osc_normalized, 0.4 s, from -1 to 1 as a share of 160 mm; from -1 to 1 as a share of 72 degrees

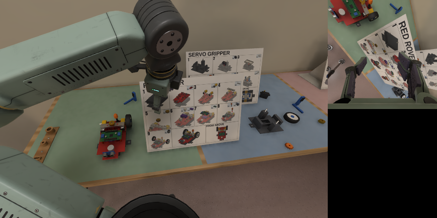R 577 -55 281, 40 -6 -91, 81 -44 38, 80. Base. Head -8 45. Camera 237 -11 573, 70 -10 -71, -14 -99 0

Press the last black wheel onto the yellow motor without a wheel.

[-0.079, -0.685, 0.076, 0.015, -0.027, -0.268, -0.33, 0.000, 0.000, 0.000, 0.000, 0.000]
